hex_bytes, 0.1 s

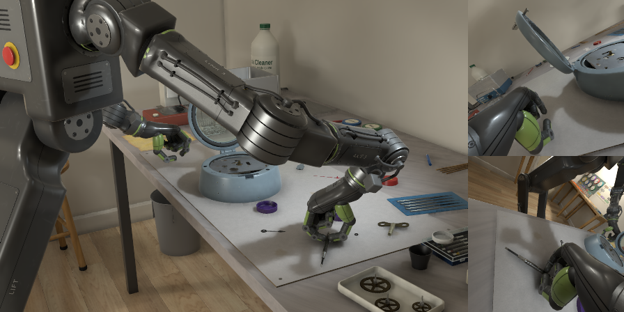R 162 554 1045, -1 100 1, -97 -1 25, 0, tips 18 36 106, 19 54 107, 7 45 62, -10 42 56, -22 42 51. L -171 528 1506, 37 93 -1, -79 31 -53, 3, tips 17 -34 107, 18 -60 107, 6 -43 74, -10 -40 66, -21 -39 59. Base. Camera 554, -1 33 94, 100 4 0

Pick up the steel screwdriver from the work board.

8038027E48067D07FDFFF800800800800800800800800800800800800800800800800800800800800800F84800800800800800800800800800800800800800800800800800800
